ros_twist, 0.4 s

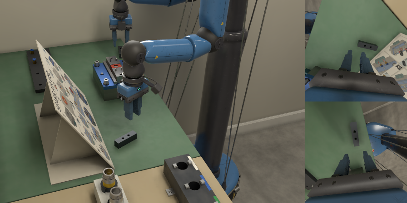R 287 -202 948, 0 1 -100, -100 9 0, 43. L 362 320 952, 0 0 -100, 86 50 0, 27. Base. Camera 611 1295 1711, -25 -78 -58, -96 28 4

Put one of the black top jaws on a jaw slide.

right_twist: {linear: {x: -0.029, y: -0.114, z: -0.065}, angular: {x: 0.00, y: 0.00, z: -0.08}}
right_gripper: {position: 0.043}
left_twist: {linear: {x: 0.000, y: 0.000, z: 0.000}, angular: {x: 0.00, y: 0.00, z: 0.00}}
left_gripper: {position: 0.026}
cmd_vel: {linear: {x: 0.000, y: 0.000}, angular: {z: 0.000}}
